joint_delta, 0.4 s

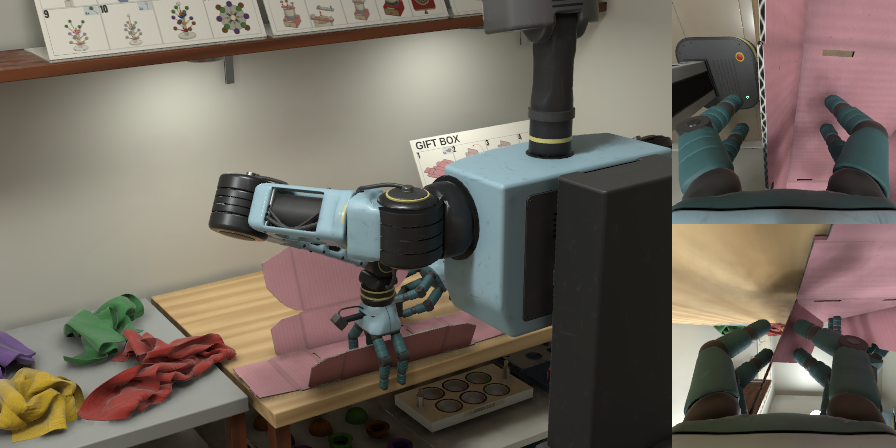R joints 53 40 -76 76 -48 46 3, 517 -47 48, 7 88 -47, -100 8 0, 22, tips 19 -21 129, 19 18 128, -19 18 129, -19 -20 129. L joints 92 34 -122 118 -106 62 87, 362 104 14, 4 0 -100, 100 -3 4, 84, tips 19 50 131, 19 -50 131, -19 -50 131, -19 52 131. Torso joints 739. Base. Camera -972 952 827, 82 -47 -32, -51 -86 -3

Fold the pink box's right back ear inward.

R501504489518486483514495t500504502i500500502m500499501r500502501 L491491501475525499474499t500499500i500500499m500500500r500501500 B500500500
